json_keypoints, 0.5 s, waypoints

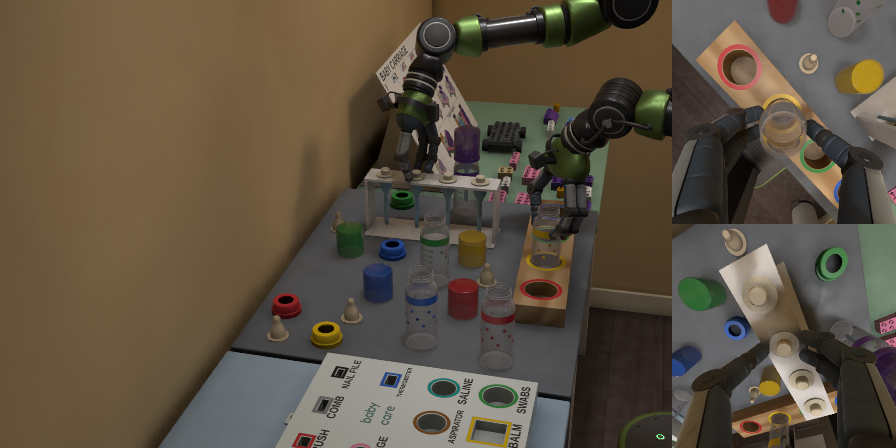R 656 46 134, 0 0 -100, -31 -95 0, 32, tips 0 -25 146, 12 24 147, -12 24 147. L 397 168 105, 19 20 -96, 71 -70 -1, 42, tips 0 30 145, 12 -30 147, -12 -29 146. Base. Camera 280 1613 831, 29 -85 -45, -95 -30 -5
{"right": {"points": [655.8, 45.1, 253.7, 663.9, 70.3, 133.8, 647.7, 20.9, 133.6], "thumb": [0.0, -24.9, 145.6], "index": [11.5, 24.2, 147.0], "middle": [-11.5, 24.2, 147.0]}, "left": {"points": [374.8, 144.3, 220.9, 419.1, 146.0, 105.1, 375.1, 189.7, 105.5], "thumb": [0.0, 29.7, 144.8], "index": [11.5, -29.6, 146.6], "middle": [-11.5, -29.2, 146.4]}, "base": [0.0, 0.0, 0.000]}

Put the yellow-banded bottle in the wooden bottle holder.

{"right": {"points": [656.7, 46.0, 253.8, 663.8, 68.1, 133.9, 649.5, 24.7, 133.7], "thumb": [0.0, -19.9, 145.6], "index": [11.5, 19.2, 147.0], "middle": [-11.5, 19.2, 147.0]}, "left": {"points": [374.3, 144.3, 220.3, 412.9, 151.1, 104.5, 379.5, 184.3, 104.9], "thumb": [0.0, 22.7, 143.8], "index": [11.5, -22.6, 145.6], "middle": [-11.5, -22.2, 145.4]}}
